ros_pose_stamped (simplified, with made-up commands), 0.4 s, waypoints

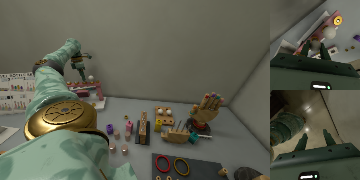R 331 -378 143, -1 0 -100, 51 -86 -1, 54. L 139 813 245, -1 0 -100, 9 -100 0, 34. Base. Head 58 34. Camera 124 74 564, 44 70 -56, 85 -53 0
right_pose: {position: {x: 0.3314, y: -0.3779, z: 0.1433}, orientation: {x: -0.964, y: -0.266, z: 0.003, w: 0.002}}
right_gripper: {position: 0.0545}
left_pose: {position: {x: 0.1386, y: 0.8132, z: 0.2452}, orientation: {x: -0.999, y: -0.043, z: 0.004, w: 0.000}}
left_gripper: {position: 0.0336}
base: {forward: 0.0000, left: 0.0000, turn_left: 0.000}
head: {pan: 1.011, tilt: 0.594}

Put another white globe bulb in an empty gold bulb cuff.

right_pose: {position: {x: 0.3315, y: -0.3775, z: 0.1434}, orientation: {x: -0.964, y: -0.266, z: 0.003, w: 0.002}}
left_pose: {position: {x: 0.1395, y: 0.8137, z: 0.2437}, orientation: {x: -0.921, y: 0.390, z: -0.005, w: 0.004}}
left_gripper: {position: 0.0000}
head: {pan: 1.008, tilt: 0.595}
